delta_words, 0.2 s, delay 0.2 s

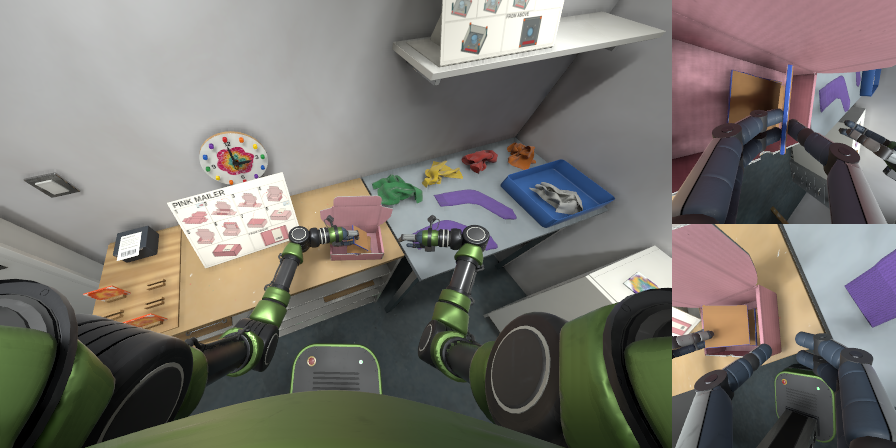R 272 765 426, -45 82 36, 88 47 2, 26, tips 0 -22 146, 12 21 147, -12 21 147. L 73 789 450, 68 68 28, 71 -71 2, 1, tips 0 10 145, 12 -8 147, -12 -8 146. Base. Camera 1686, 0 83 55, 100 0 0

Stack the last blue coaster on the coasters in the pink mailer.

R right 0 close 1t500500500i500500500m500501500 L down 13 tipaway 0 close 1t500486494i500512494m500512494 B500500500
